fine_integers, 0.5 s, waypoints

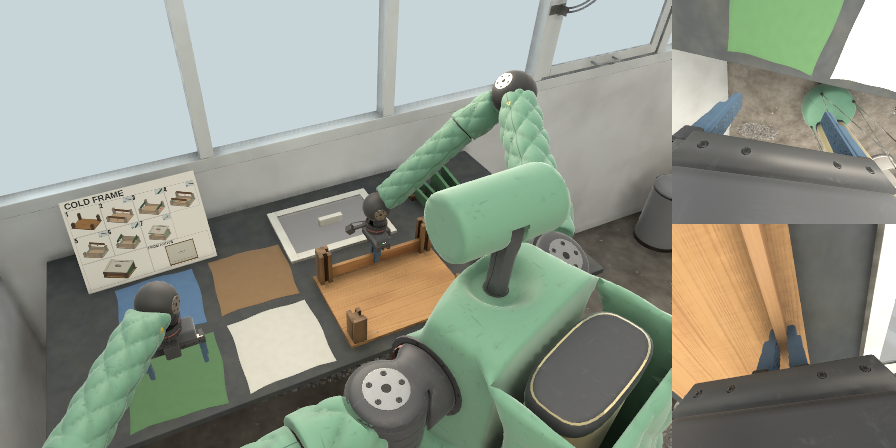R 651 -320 43, 0 0 -100, 95 -32 0, 12. L 562 405 233, 0 0 -100, -33 -94 0, 110. Base. Camera -235 606 1235, 59 -50 -63, -67 -74 -3
65095,-32028,4291,25548,18266,42,1159,56227,40520,23274,30957,-5287,-11,11000,0,0,0

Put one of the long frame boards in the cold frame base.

65095,-32028,3091,25580,18291,-56,1,56248,40565,23193,30957,-5287,-14,11000,-1,4,5
